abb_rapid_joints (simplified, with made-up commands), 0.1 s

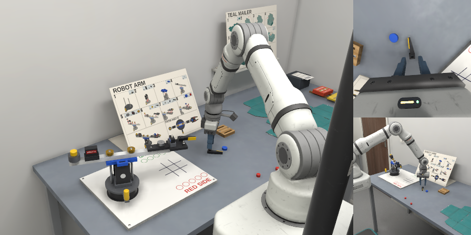R joints 24 58 88 1 34 119, 605 -244 46, 0 1 -100, -59 81 1, 32. Torso joints 582. Base. Camera -296 705 827, 68 -57 -45, -63 -77 2
MoveAbsJ [24.3,57.7,88.2,0.6,34.3,119.1], v10, fine, tool0;
g_MoveTo 32.5;
Set_torso [582.1];
Set_base [0.0,0.0,0.0];

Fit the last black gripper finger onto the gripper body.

MoveAbsJ [24.3,57.7,88.0,0.7,34.6,119.1], v10, fine, tool0;
Set_base [-0.1,0.0,0.0];
